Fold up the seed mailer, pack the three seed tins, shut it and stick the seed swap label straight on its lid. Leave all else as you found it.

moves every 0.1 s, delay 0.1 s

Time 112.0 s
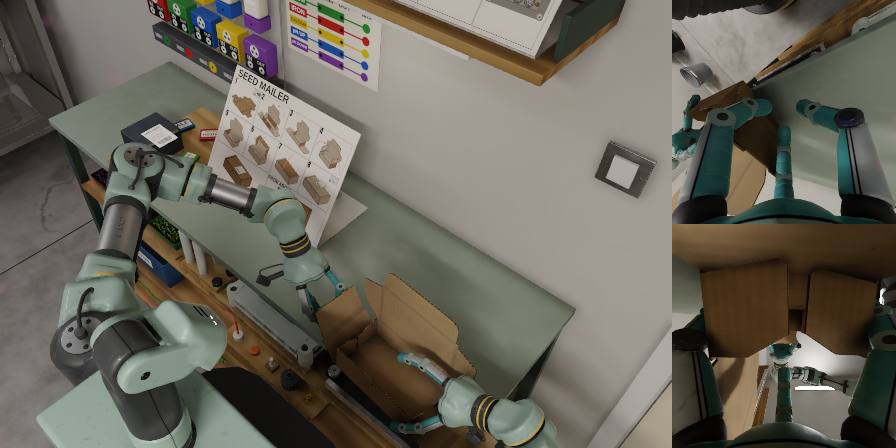C546 R534761397434544561425455451128t500429648i574547642m450529649e574722292 L490761439535586464440550562033t500525647i522487647m479488647e404684458

Rt501513501i490491506m507496500 L505484495487500487500
Rt501514501i490490506m506497500 L507487492491500491500
Rt501515501i489489506m506497499 L508488489494500494500
Ri491489506m503499500 L510490487496500496500
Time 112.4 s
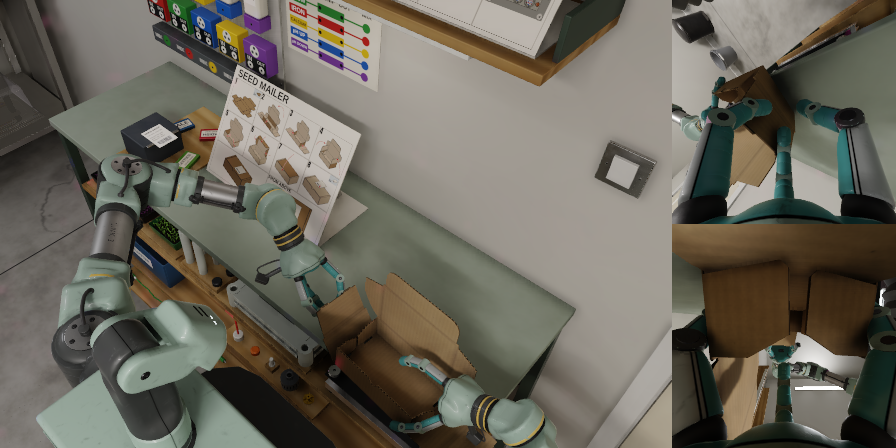C546 R534761397434543561425455451121t500430647i573548642m458524649e574722292 L492756438546574452449567554033t500525647i521488647m478487647e398690457

Rt501510501i496491504m496503500 L512490485497500497500
Rt500507501i498493503m490505500 L514490484
Rt500505501i499494503m488506500 L515490483
Rt500504501i500495502m490505499 L516491482e518493502
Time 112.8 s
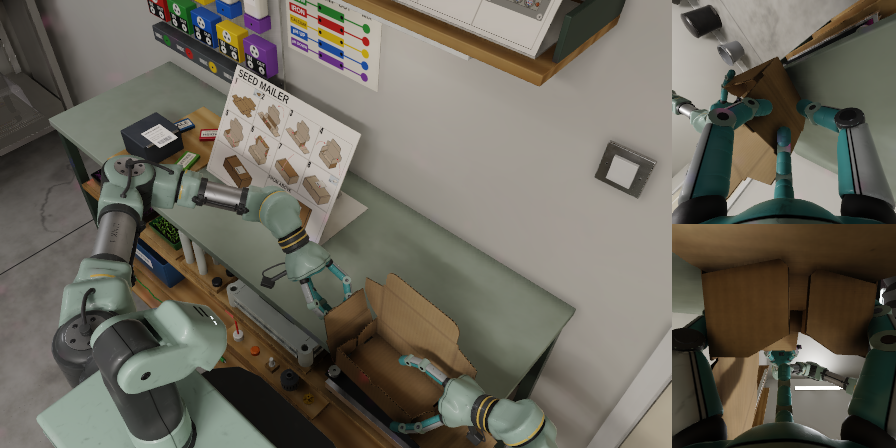C546 R534761397434543561425455451129t500429647i576548642m451528649e574722292 L496753433548572450450570552033t500525647i521488647m478487647e400690458

Rt500503501i500495502m493504499 L516494481501500501500i501499500
Rt500502500i498496502m495503499 L517496481502500502500
Rt500505501i495495503m500501500 L517497480503500502500
Rt500509501i490493505m507496500 L517498480504500503500t500501500i502498500m499499500
